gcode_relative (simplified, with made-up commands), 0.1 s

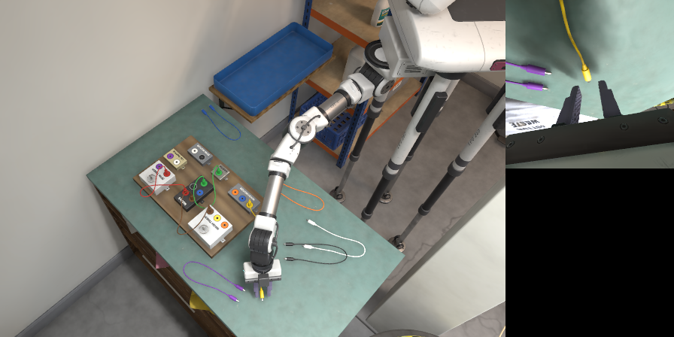R 661 630 43, -3 40 -92, -100 -5 0, 28. Base. Camera 741 1018 1385, -5 -54 -84, -100 5 2

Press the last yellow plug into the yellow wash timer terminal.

G91 G1 X0.0 Y0.0 Z0.0 A0.2 B0.0 C-0.1 S28.4
